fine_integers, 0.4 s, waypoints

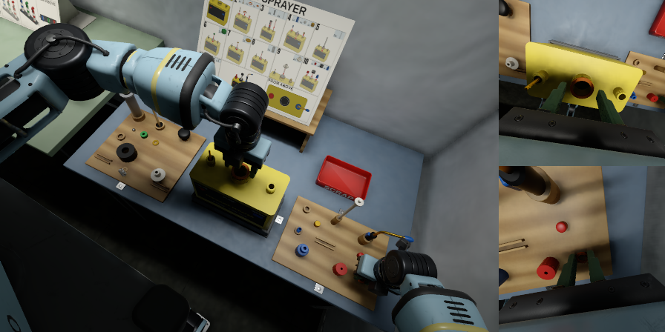R 451 -484 19, -1 0 -100, 7 -100 0, 21. L 480 -69 216, -1 0 -100, 7 -100 0, 57. Base. Camera 222 -203 769, 43 19 -88, 49 -87 6
45106,-48373,1915,-31374,-1094,79,2115,48044,-6909,21556,31389,1163,-109,5691,0,0,0

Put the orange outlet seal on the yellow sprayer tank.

45429,-43484,7513,-31371,-1094,89,1731,48706,-3059,26937,31394,1236,-150,5883,-4,4,-1
